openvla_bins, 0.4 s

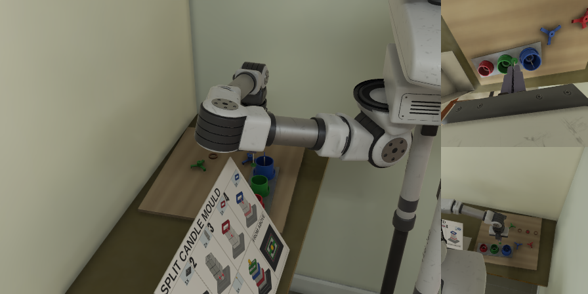R 91 2 1479, 3 82 57, 24 -56 79, 1. Base. Camera 988, -4 -82 -57

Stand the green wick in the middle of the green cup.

138 151 112 128 128 128 1 128 128 128
